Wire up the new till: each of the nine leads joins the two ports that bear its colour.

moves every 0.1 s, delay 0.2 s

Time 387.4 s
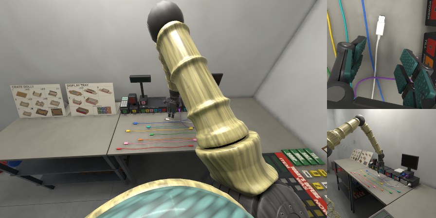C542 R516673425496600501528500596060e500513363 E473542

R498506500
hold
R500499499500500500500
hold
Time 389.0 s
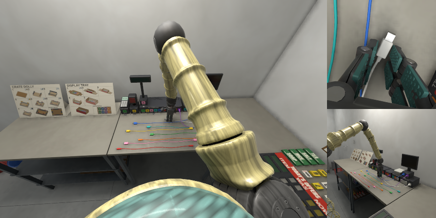C542 R514688425495600499505501600023e505523371 E473542

hold
hold
hold
R500491500
R500481499500502500500e495486491
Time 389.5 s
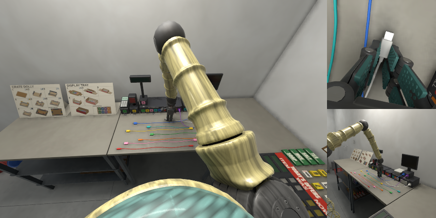C542 R514688425495600499505501600015e505523371 E473542

R499470499500506500500e490480485
R500465498500510500500e489477482
R508472491500511500500e496478485
R517483482500511500500e505481490
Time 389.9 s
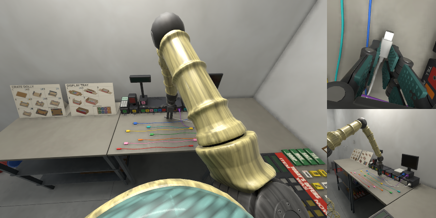C542 R514679425495600500511501599015e504518367 E473542

R527493472500513500500
R534498464499516500500
R536502460499517500500
R535505463500516500500e532489502
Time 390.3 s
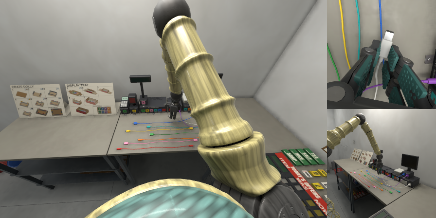C542 R523672415495600501531500595015e506508362 E473542

R538505472500516499500e532494504
R543503483499515499500e533496505
R549498492499516500500e532497504
R554493497500517500500e529495502
